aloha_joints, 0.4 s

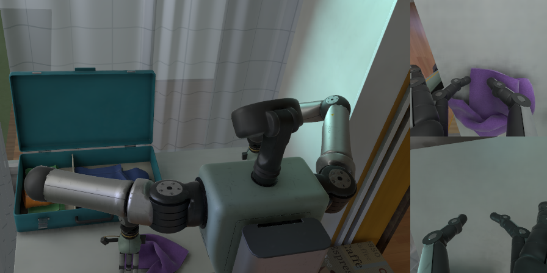R joints 105 32 -126 96 -68 1 -28, 564 -259 144, 8 -18 -98, -100 -1 -8, 43, tips 0 -31 145, 23 102 129, 0 30 147, -23 103 129. L joints 81 65 -125 129 -57 -28 -42, 294 296 24, -1 0 -100, 99 -16 -1, 29, tips 0 24 145, 23 -102 130, 0 -22 146, -23 -103 129. Torso joints 785. Base. Camera -670 447 1320, 76 -28 -59, -26 -96 13
[1.421, 1.126, -2.180, 2.260, -0.994, -0.492, -0.726, 0.23, 0.000, 0.024, 0.145, 0.023, -0.102, 0.130, 0.000, -0.022, 0.146, -0.023, -0.103, 0.129, 1.827, 0.550, -2.201, 1.671, -1.180, 0.009, -0.492, 0.34, 0.000, -0.031, 0.145, 0.023, 0.102, 0.129, 0.000, 0.030, 0.147, -0.023, 0.103, 0.129, 0.785, 0.000, 0.000, 0.000]

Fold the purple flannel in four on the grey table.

[1.357, 1.130, -2.126, 2.239, -0.994, -0.506, -0.749, 0.24, 0.000, 0.025, 0.145, 0.023, -0.102, 0.129, 0.000, -0.023, 0.146, -0.023, -0.103, 0.129, 1.827, 0.549, -2.201, 1.669, -1.181, 0.011, -0.492, 0.34, 0.000, -0.031, 0.145, 0.023, 0.103, 0.129, 0.000, 0.029, 0.146, -0.023, 0.103, 0.129, 0.785, 0.000, 0.000, 0.000]
